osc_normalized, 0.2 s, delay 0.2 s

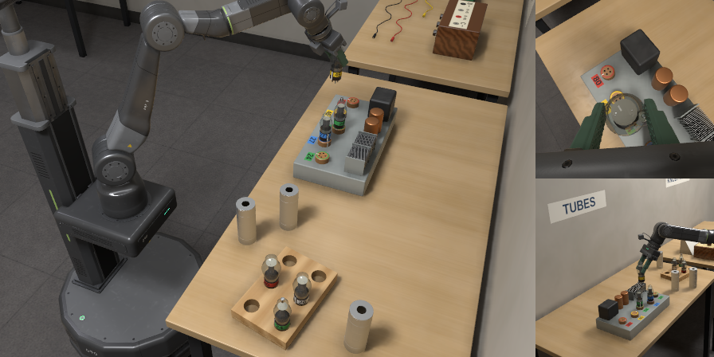R 594 426 302, 30 49 -82, 86 -51 0, 44. Base. Camera 939 -892 1029, -30 69 -66, 92 39 -1

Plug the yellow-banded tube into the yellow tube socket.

[0.007, 0.118, -0.191, -0.002, -0.011, 0.173, 0.38, 0.000, 0.000, 0.000]
